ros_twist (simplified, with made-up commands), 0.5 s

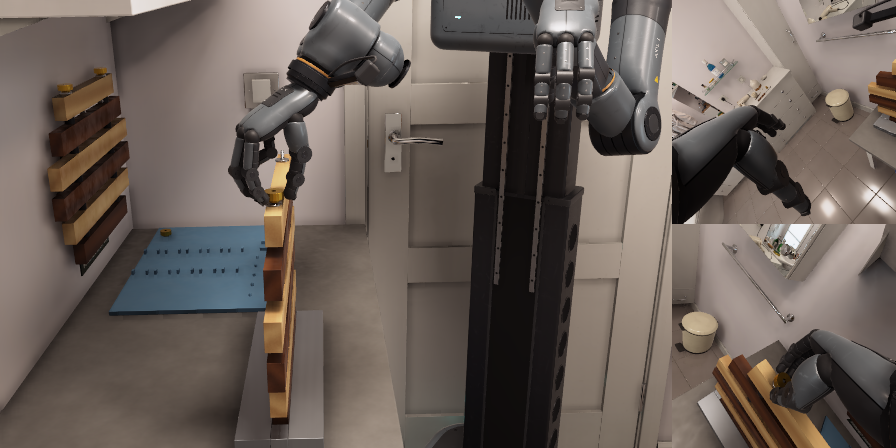R 701 -74 354, 0 0 -100, 82 -57 0, 23, tips 17 26 124, 25 64 125, 6 66 125, -13 42 57. L 509 217 464, 0 0 -100, -94 -33 0, 96, tips 17 13 122, 29 -106 123, 6 -107 125, -18 -107 121. Camera 1424 490 627, -79 -51 -33, -54 84 -2

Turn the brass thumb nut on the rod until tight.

right_twist: {linear: {x: -0.002, y: -0.002, z: 0.001}, angular: {x: -0.01, y: 0.00, z: 2.04}}
right_gripper: {position: 0.024}
right_thumb: {thumb_x: 0.001, thumb_y: 0.007, thumb_z: 0.000}
right_index: {index_x: 0.001, index_y: 0.003, index_z: 0.000}
right_middle: {middle_x: 0.000, middle_y: -0.004, middle_z: 0.001}
right_ring: {ring_x: 0.000, ring_y: -0.003, ring_z: 0.019}
left_twist: {linear: {x: 0.000, y: -0.001, z: 0.000}, angular: {x: 0.00, y: 0.00, z: 0.00}}
left_gripper: {position: 0.096}
left_thumb: {thumb_x: 0.000, thumb_y: 0.000, thumb_z: 0.000}
left_index: {index_x: 0.000, index_y: 0.000, index_z: 0.000}
left_middle: {middle_x: 0.000, middle_y: 0.000, middle_z: 0.000}
left_ring: {ring_x: 0.000, ring_y: 0.000, ring_z: 0.000}
